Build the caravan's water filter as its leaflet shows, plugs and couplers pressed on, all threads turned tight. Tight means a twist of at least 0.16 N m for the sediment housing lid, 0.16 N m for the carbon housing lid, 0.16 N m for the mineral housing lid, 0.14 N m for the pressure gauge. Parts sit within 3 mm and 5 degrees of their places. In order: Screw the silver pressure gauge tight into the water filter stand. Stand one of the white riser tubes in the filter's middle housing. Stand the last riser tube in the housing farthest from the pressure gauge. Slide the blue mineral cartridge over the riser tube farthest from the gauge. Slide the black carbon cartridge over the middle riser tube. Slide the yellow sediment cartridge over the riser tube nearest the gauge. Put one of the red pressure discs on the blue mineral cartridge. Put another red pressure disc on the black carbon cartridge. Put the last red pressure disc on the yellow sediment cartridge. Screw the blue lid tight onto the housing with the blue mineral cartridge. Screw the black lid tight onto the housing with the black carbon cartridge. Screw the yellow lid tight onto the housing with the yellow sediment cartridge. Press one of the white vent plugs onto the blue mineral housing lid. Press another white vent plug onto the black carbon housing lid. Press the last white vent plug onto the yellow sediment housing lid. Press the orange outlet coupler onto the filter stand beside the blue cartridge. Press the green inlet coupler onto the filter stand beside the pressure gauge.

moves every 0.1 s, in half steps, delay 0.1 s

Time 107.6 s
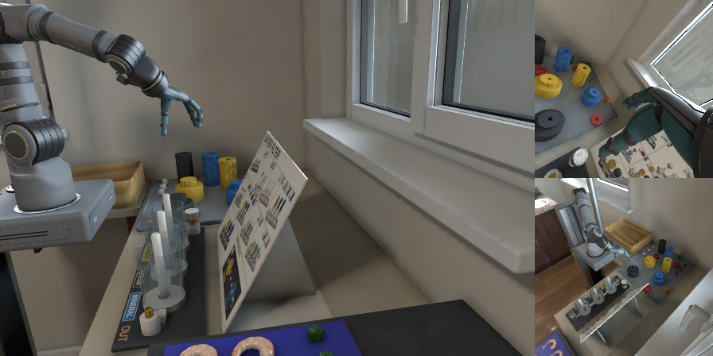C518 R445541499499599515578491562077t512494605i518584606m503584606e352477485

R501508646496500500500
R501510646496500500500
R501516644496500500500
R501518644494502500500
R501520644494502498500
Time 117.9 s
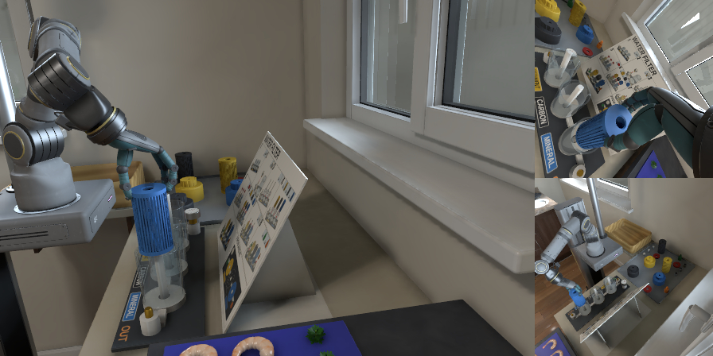C518 R446557412501600499578500562053t512506605i518572605m503572606e394491462

R500586500
R500584502
R500580502
R500566500
R500548500
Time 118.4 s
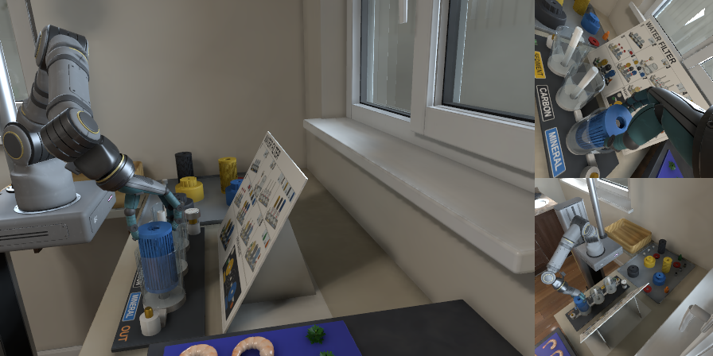C518 R446576412501600499578500562053t512506605i518572605m503572606e399496459

R500526500
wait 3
Rt501515499i500491500m500494499
Rt499500500i500499500m500499500
Rt500499500i500501500m500501500
Rt500499500i500502500m500502500
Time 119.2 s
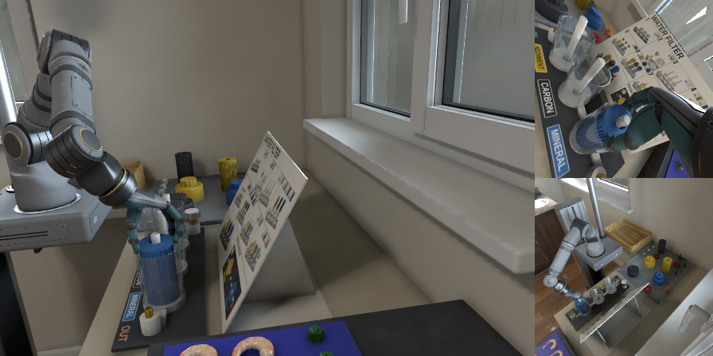C518 R446579412501600499578500562057t512503604i518574605m503573605e399497458

Rt500499500i500502500m500503500
Rt500498500i500503500m500503500
Rt500493500i500508500m500508500
Rt501491500i500510500m500510500
hold
Rm501503500
hold
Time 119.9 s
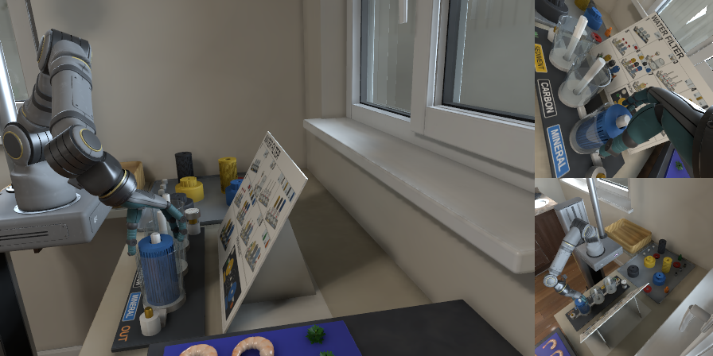C518 R446579412501600499578500562077t513494605i518584605m503584606e399497458

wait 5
R502484504
R499456508e491482519
R496430532
R492416568
R487420605
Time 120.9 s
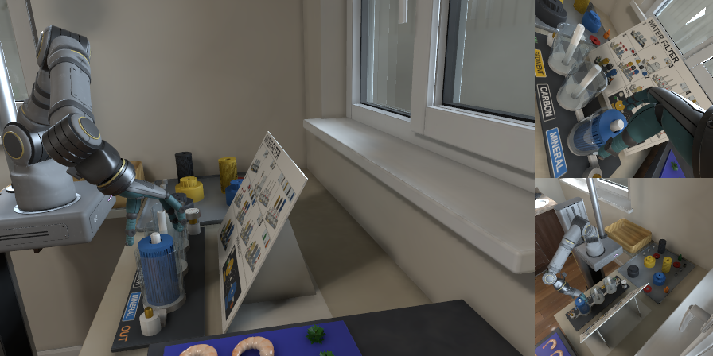C518 R445571415501600498579500562078t513494604i518585605m504584606e395491463

R484434629
R481452641
R481464645
R481472647
R480478649
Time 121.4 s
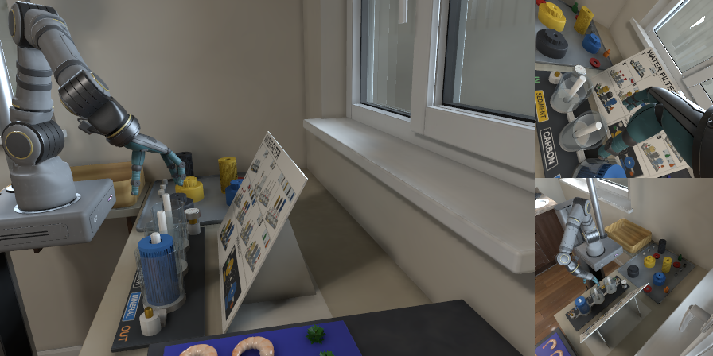C518 R442559444501600498579500562078t513494604i518585605m504584606e370478477

R480482649
R480486649
R481488647
R480490649
R480494649
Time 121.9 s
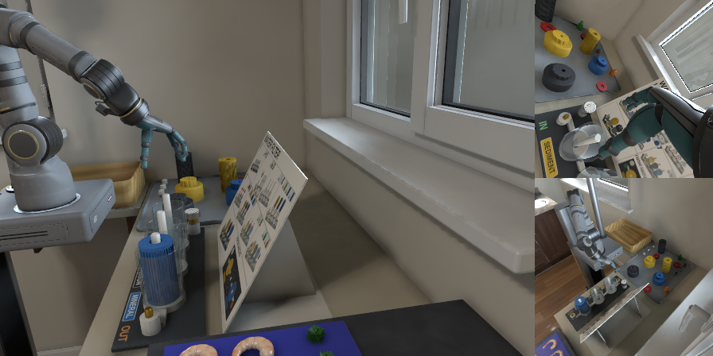C518 R437555476501600498578500562078t513494604i518585605m504584606e347478477

R480496649
R481498647504500502500
R481500647
R480504649
R480506651
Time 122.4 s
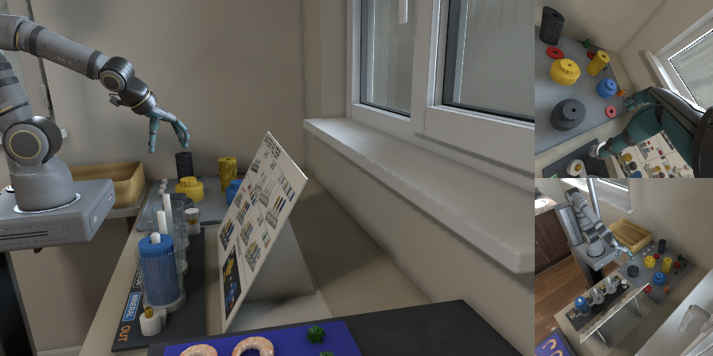C518 R432555509500600498579501562078t513494604i518585605m504584606e342479479

R480506651
R480508649
R482508649
R482512649
R485512639
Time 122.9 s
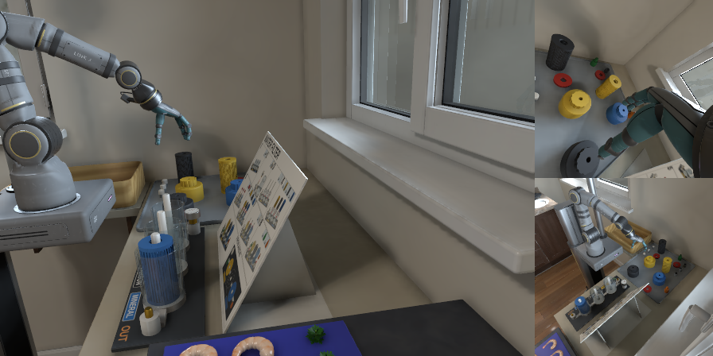C518 R428557542501600498578501562078t513494604i518585605m504584606e350478486

R486514617
R490510600
R490508592
R489508608
R488516627504500500500
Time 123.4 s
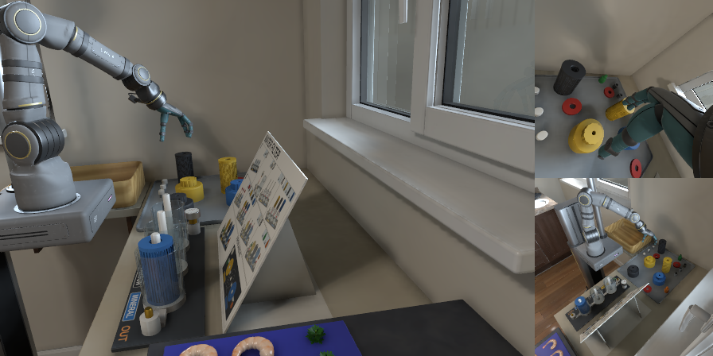C518 R424560567500600498578501562078t513494604i518585605m504584606e372478489

R487528641
R487538643
R486544631502502498500
R487546613
R491546580
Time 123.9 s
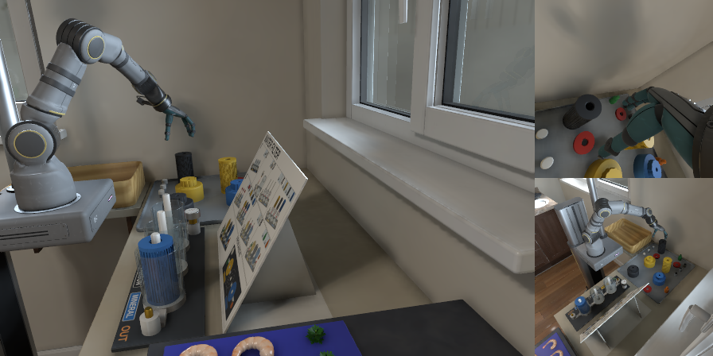C518 R420566597499600500578501562078t513494604i518585605m504584606e393492508

R495542550
R501528522
hold
hold
hold
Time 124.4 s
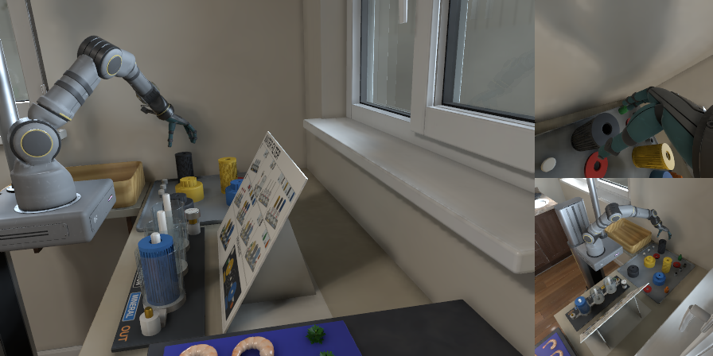C518 R419573606500600500579500562078t513494604i518585605m504584606e395497514

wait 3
R502498496
hold
hold
R500498496
hold
hold
R502514498
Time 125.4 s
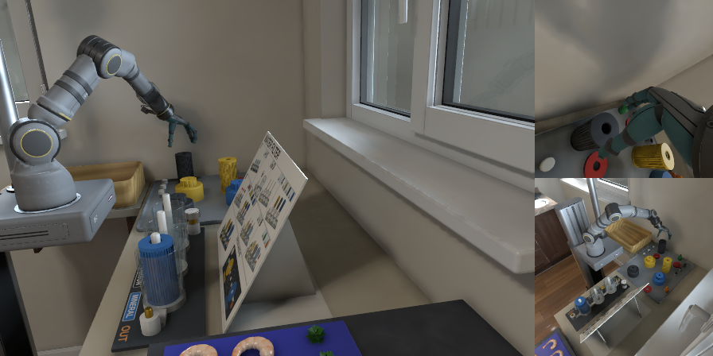C518 R419573606500600500579500562078t513494604i518585605m504584606e394497514

R502530498
R502542496
R500542496e511518511
R502538496
R500534498
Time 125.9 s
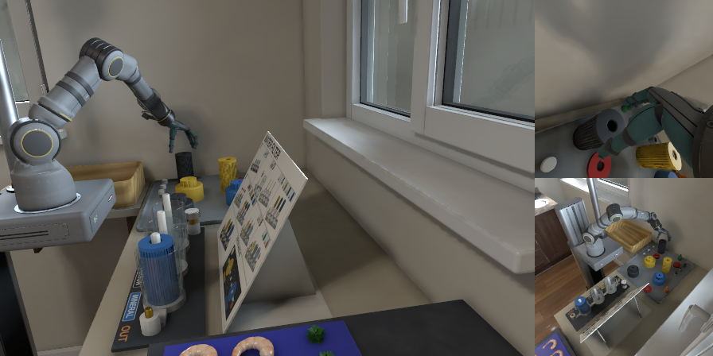C518 R419580605500600500578500562078t513494604i518585605m504584606e396500516

R502522498
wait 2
R500498498
hold
Rt500503500i500497500m500498500
Rt500508500i500492500m500493500
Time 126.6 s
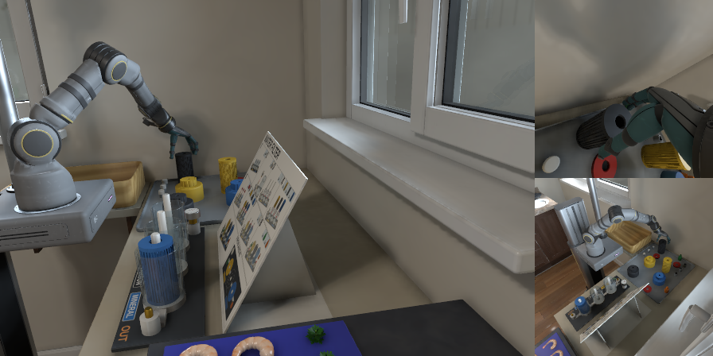C518 R419584605500600500579500562077t513494605i518584606m504584606e396501517

Rt500512500i500489500m500489500
Rt500511500i500489500m500489500
Rt500511500i500489500m500489500
Rt500503500i500499500m500500499
Rt500514499i499494500m500499499
Rt501526497i499487499m500495499
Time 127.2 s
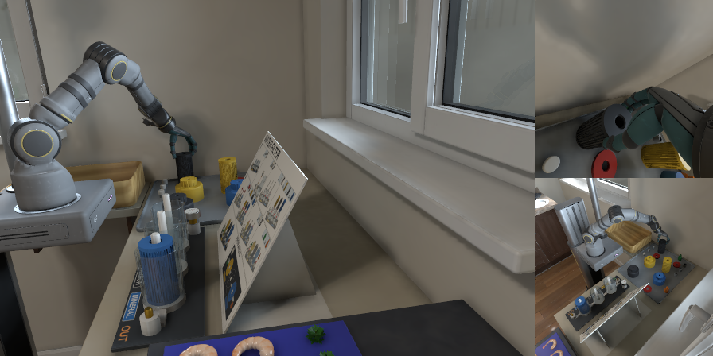C518 R419584605500600500579500562055t513505605i518573606m504573605e396501517

R500494498t502527496i499484499m500492499
R503468492t502528495i499480497m500489498
R503438480
R507412450
R511400417m501490499
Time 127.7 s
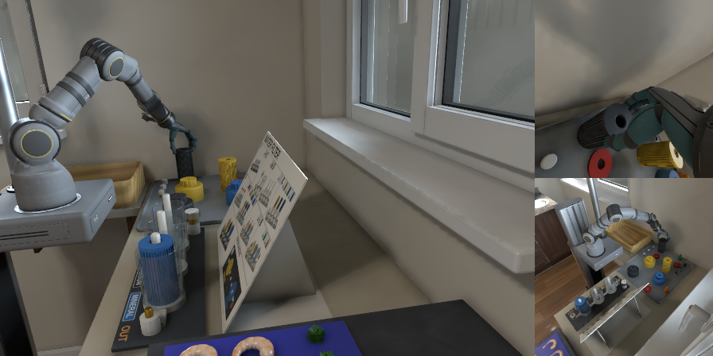C518 R420576602500600501579500562053t513507605i518572605m503572605e395496512

R515404389
R518416375
R518432373
R518444377
R515456391
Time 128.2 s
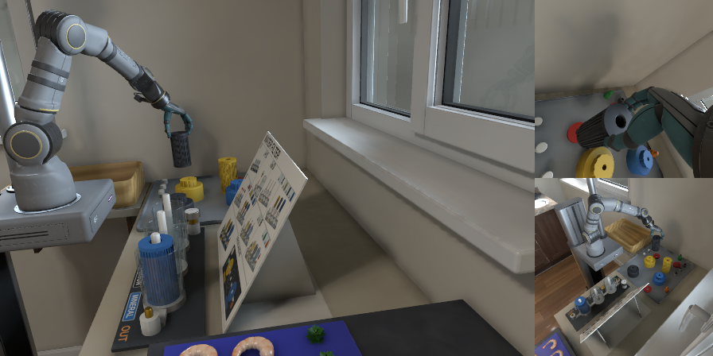C518 R423558577500600501578499562053t513507605i518572605m503572605e378480491

R512470409498500502500
R511478425
R512478433
R513474429500500500500
R516468403
